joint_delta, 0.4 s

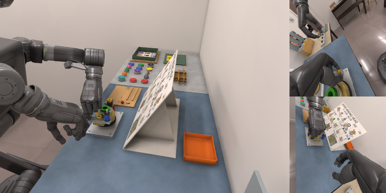R joints 121 80 -90 121 99 -70 9, 431 -289 163, 0 1 -100, 83 56 0, 22, tips 15 28 125, 24 65 125, 6 65 126, -10 40 66, -21 39 59. L joints 87 20 -68 102 89 -73 -12, 426 -66 80, 0 0 -100, 1 100 0, 8, tips 15 -31 124, 15 -64 125, 7 -44 66, -10 -42 59, -22 -40 53. Torso joints 187. Base. Camera 619 -703 533, 2 87 -50, 100 -1 3

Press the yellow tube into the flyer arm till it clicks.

R500500500500500500500499t500500500i500500500r500500499l500500500 L527494526492529478508499t500500500i500501500m500500505r500500506l500500505 B500500500
